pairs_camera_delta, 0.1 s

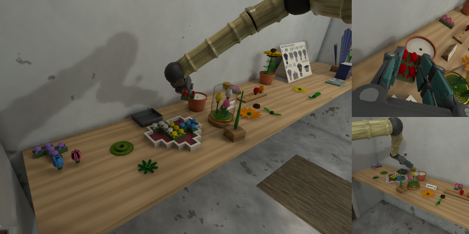R 51 -140 1058, 23 15 96, 95 19 -26, 35. Base. Camera 555, 3 -87 -49

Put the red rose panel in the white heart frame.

position x=-30 y=+31 z=-39 rotation rx=-0.4 ry=+6.8 rz=+3.3 grip=-2
